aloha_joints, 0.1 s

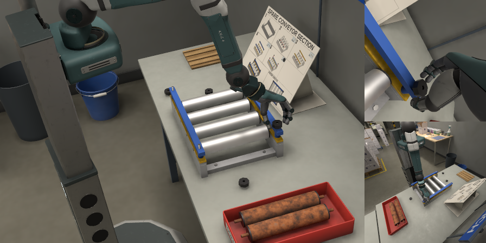R joints 29 75 91 -27 -29, 571 -282 136, -3 -31 -95, 99 -11 0, 47, tips 15 16 124, 24 78 126, 6 77 125. Torso joints 936. Base. Camera -207 -1425 1220, 28 75 -60, 89 -44 -12
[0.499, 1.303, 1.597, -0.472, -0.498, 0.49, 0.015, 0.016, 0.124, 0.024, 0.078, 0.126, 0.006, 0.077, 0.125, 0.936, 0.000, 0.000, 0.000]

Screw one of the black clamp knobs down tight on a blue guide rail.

[0.495, 1.304, 1.603, -0.487, -0.542, 0.40, 0.015, 0.020, 0.124, 0.024, 0.073, 0.126, 0.006, 0.073, 0.125, 0.936, 0.000, 0.000, 0.000]
